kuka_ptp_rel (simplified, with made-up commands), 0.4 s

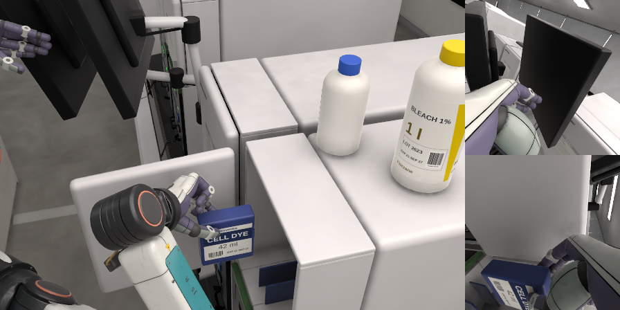R joints 38 83 40 130 101 -110 -19, 257 -392 1582, 49 -49 -72, 72 70 1, 26, tips 15 26 122, 24 66 123, 6 66 123, -8 28 64, -17 31 56. L joints 133 38 -51 116 -90 95 -44, 299 16 1777, 36 -83 -42, -92 -40 0, 93, tips 15 10 122, 21 -103 119, 4 -105 123, -13 -106 119, -28 -102 98. Torso joints 663. Camera -200 -714 2166, 67 41 -62, 51 -86 -1

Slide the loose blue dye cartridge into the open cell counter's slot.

R: PTP_REL {A1 2.28, A2 -1.29, A3 -1.38, A4 0.64, A5 -0.29, A6 -1.31, A7 0.30}
R: GRIP(10.7)
L: PTP_REL {A1 -1.42, A2 -0.56, A3 1.75, A4 0.87, A5 -0.77, A6 1.30, A7 0.49}
SET_torso({t1 -34.9})
